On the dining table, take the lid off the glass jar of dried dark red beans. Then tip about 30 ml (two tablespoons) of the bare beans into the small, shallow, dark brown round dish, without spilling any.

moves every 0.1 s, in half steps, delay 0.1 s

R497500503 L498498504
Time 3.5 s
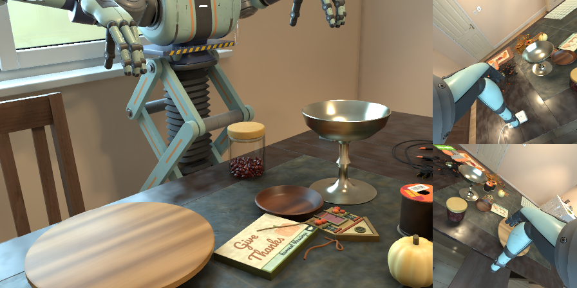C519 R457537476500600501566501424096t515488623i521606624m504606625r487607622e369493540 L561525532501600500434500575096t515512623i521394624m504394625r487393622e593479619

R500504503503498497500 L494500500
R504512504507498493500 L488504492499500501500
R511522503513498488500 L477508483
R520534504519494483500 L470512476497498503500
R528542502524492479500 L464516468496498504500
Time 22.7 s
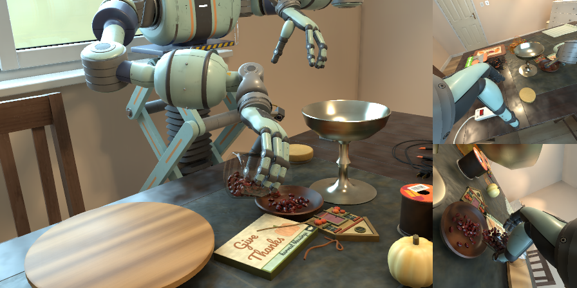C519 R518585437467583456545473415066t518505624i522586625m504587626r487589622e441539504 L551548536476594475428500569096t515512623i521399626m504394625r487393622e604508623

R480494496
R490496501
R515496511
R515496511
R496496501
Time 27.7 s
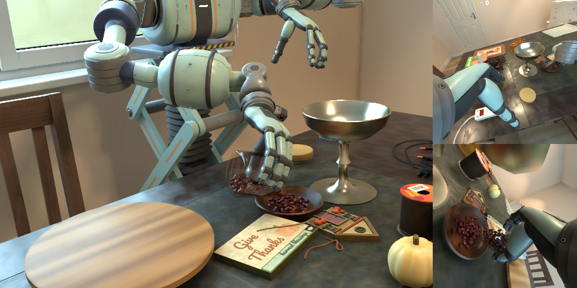C519 R519585437465582455546473415066t518505624i522586625m504587626r487589621e443539504 L551548536476594475428500569096t515512623i521399626m504394625r487393622e604508623

R493496501505500488500
R487500498508500479500
R485502498512500471500
R483498496515500465500e476500500
R485494498515500465500
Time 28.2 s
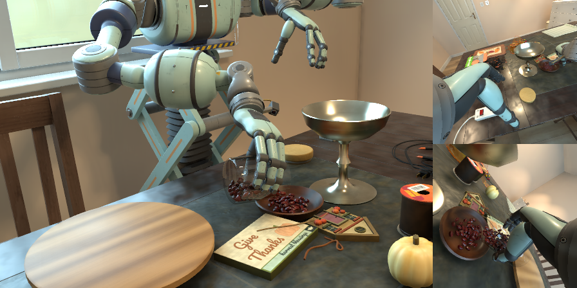C519 R517586437481590462541472413066t518505624i522586625m504587626r487589621e437540504 L551548536476594475428500569096t515512623i521399626m504394625r487393622e604508623

R485490498515500465500
R486488499515500465500
R484484501515496465500
R487480509513492467500
R486476518513488470500
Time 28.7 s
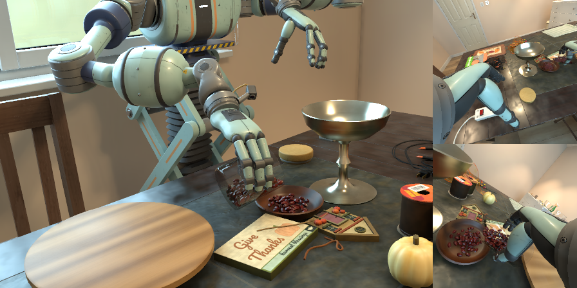C519 R515584436512596475533473410066t518505624i522586625m504587626r487589621e424539505 L551548536476594475428500569096t515512623i521399626m504394625r487393622e604508623

R490476525514482471500
R490478531514478474500
R491480535516478475500
R491480538517478474500
R492480539517478474500e487488501
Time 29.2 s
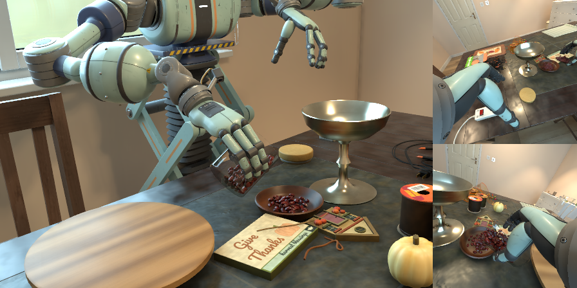C519 R514579444539592494542476413066t518505624i522586625m504587626r487589621e410536508 L551548536476594475428500569096t515512623i521399626m504394625r487393622e604508623

R492482539518478476500e490486501
R493484541520478477500
R495486542523478477500
R496490544523480477500
R499490547524480479500
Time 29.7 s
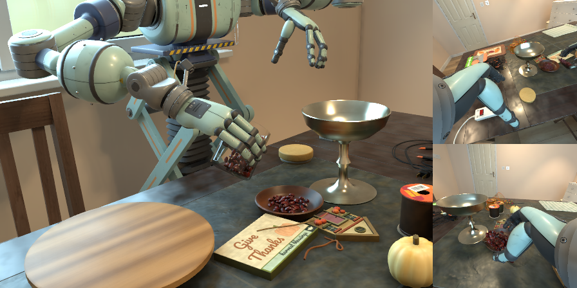C519 R513575455558579520554481418066t518505624i522586625m504587626r487589621e402531511 L551548536476594475428500569096t515512623i521399626m504394625r487393622e604508623

R499492549525478480500
R501494552525478480500
R501498552525478480500
R503500554527478482500
R503504554527478482500
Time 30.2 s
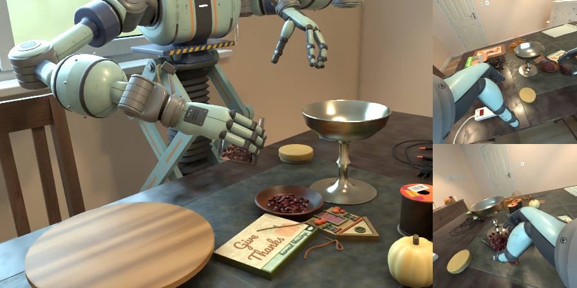C519 R514574469564560548566488426066t517505624i522586625m504587626r487589621e400537514 L551548536476594475428500569096t515512623i521399626m504394625r487393622e604508623

R505510554528478483500
R508518557529480485500
R511532560529480488500
R511542557528480489500
R509548546520484493500
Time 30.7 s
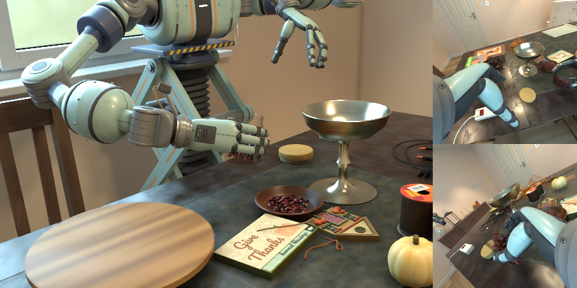C519 R516579484559535572578496438066t517505624i522586625m504587626r487589621e404549516 L551548536476594475428500569096t515512623i521399626m504394625r487393622e604508623

R504546529512492495500
R501534516
R498520507501498499500t502548489i499469495m501481497r501493500
R497508503t500517500i499489500m500493500r500498500
R500502503t500499500i500500501m499500500r500501500
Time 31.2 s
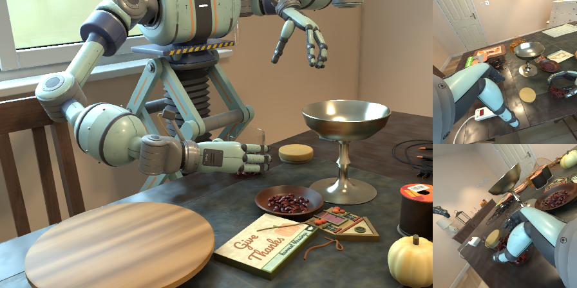C519 R517589490556526579582498443067t517505624i522586625m504587626r487589621e410557519 L551548536476594475428500569096t515512623i521399626m504394625r487393622e604508623

Ri500501500m500501500
R497500503t500501500r500501500
Rt500501500i500501500m500501500r500501500
Rt500499500i500502500m500503500r500503500
Rt500495500i500506500m500507500r500506500
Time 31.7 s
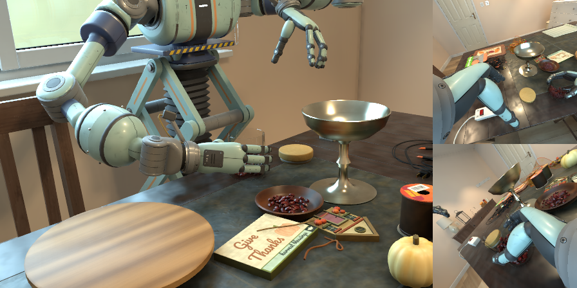C519 R518589490556527579582498443072t517502624i522589625m504589626r487591621e410558519 L551548536476594475428500569096t515512623i521399626m504394625r487393622e604508623

Rt499493500i500510500m500509500r500509500
R499500501t499492500i500511500m500510500r500510500
Rt499493500i499508500m500510499r500511500
Rt499493499i499507498m500508499
R497498503
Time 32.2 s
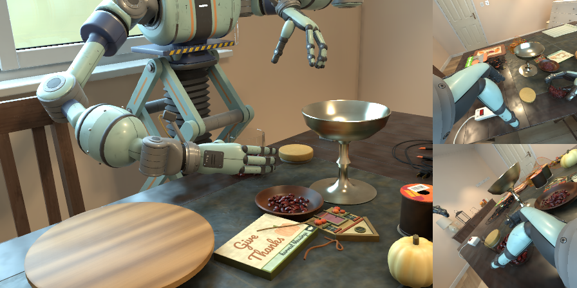C519 R518589490555527579582498443096t515491624i521603625m504603626r487605622e411558519 L551548536476594475428500569096t515512623i521399626m504394625r487393622e604508623

Ri500502499
hold
Ri501504499
R496498501i501505498
R491494492
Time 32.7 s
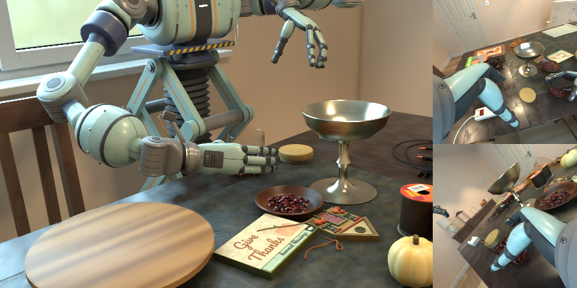C519 R518589490555527579582498443096t515488623i521603625m504606625r487607622e411558519 L551548536476594475428500569096t515512623i521399626m504394625r487393622e604508623

R483490481i500502499
R474484467
R464480457
R460466450
R460452450
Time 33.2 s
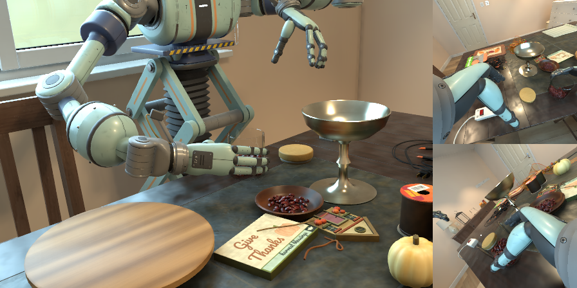C519 R510584479555527579582498443096t515488623i521602625m504606625r487607622e411555517 L551548536476594475428500569096t515512623i521399626m504394625r487393622e604508623

R466432458
R472416469
R476408476
R479412479
R484434485
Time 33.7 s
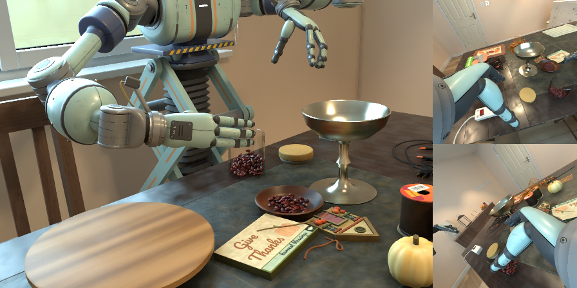C519 R504566470555527579582498443096t515488623i521602625m504606625r487607622e409548514 L551548536476594475428500569096t515512623i521399626m504394625r487393622e604508623

R489456491
R493476495
hold
hold
hold
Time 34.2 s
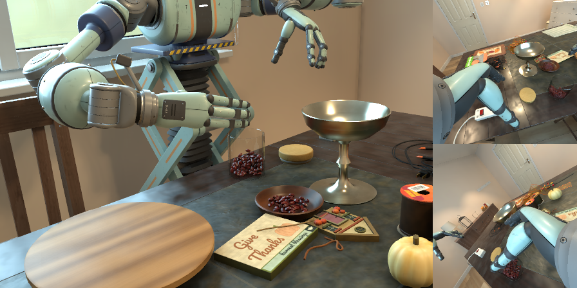C519 R502558468555527579582498443096t515488623i521602625m504606625r487607622e408543512 L551548536476594475428500569096t515512623i521399626m504394625r487393622e604508623

hold
hold
hold
hold
hold
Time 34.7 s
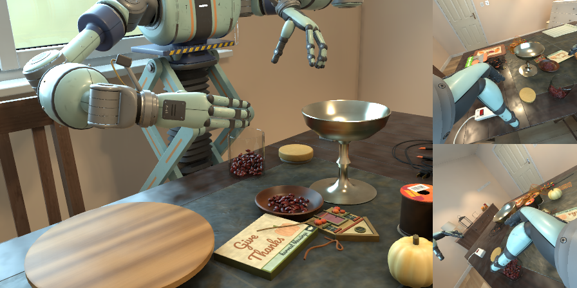C519 R502558468555527579582498443096t515488623i521602625m504606625r487607622e408543512 L551548536476594475428500569096t515512623i521399626m504394625r487393622e604508623

hold
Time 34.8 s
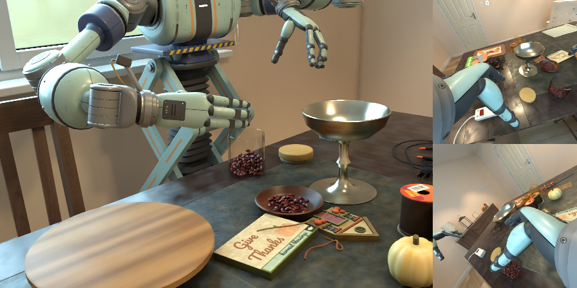C519 R502558468555527579582498443096t515488623i521602625m504606625r487607622e408543512 L551548536476594475428500569096t515512623i521399626m504394625r487393622e604508623

hold
hold
hold
hold
hold
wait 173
done
